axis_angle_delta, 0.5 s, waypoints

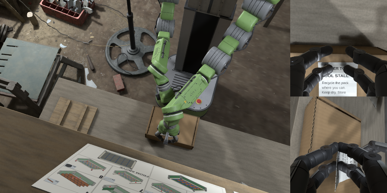R 557 -6 111, 51 53 -67, 74 12 66, 0, tips 19 -5 146, 18 4 146, -18 3 146, -18 -8 147. L 669 -12 91, 16 0 -99, 6 -100 1, 19, tips 18 18 147, 18 -17 146, -18 -17 146, -18 17 146. Base. Camera 1006 15 1400, -36 -14 -92, -32 95 -2

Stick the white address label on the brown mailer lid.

right position: 0.0 -0.1 -0.1; rotation: -0.02 0.96 -0.28 0.1; thumb: 0.0 1.0 -0.5; index: 0.0 -1.6 -0.8; middle: 0.0 -1.5 -0.8; ring: 0.0 1.7 -0.8
left position: -0.9 0.1 -0.8; rotation: 0.17 0.98 -0.08 0.6; gripper: 2.0; thumb: 0.0 0.0 0.0; index: 0.0 0.0 0.0; middle: 0.0 -0.2 0.2; ring: 0.0 0.2 0.1
base: 0.0 0.0 0.0
